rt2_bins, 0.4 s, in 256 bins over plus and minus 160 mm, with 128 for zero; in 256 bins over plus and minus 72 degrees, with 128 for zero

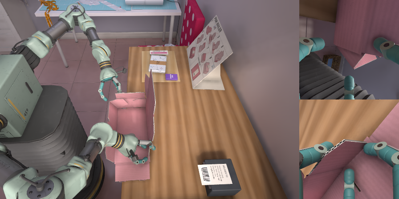R 600 -169 819, 71 4 -70, -70 -2 -72, 51, tips 0 -35 147, 27 17 147, -28 17 146. L 445 132 860, 26 -71 -66, 61 -40 68, 82, tips 0 49 147, 43 -24 146, -42 -24 146. Base. Camera 581 -546 1586, 5 66 -75, 100 -6 1

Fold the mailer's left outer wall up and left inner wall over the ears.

0 128 128 128 128 128 128 133 128 130 128 129 127 128 128 128 128 125 122 125 121 126 144 108 128 128 128 128 128 128 128 128 128 128 128 128
